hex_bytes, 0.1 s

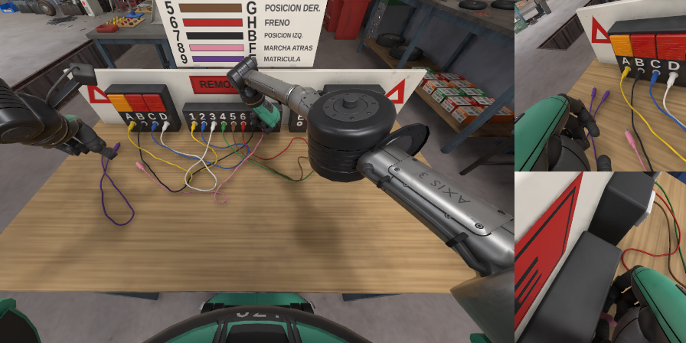R 18 420 521, -25 95 19, 96 26 -5, 0, tips 14 37 104, 18 57 108, 7 45 63, -11 43 55, -23 42 51. L -352 311 308, 16 97 19, 77 0 -64, 13, tips 17 -27 107, 17 -66 108, 6 -43 74, -9 -40 66, -22 -39 59. Base. Head 0 46. Camera 452, 0 79 62, 100 0 0

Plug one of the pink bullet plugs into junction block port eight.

8078077FF800808805FFF800800800800800800800800800800800800800800800800800800800800800DC7800800800800800800800800800800800800800800800800800800800800
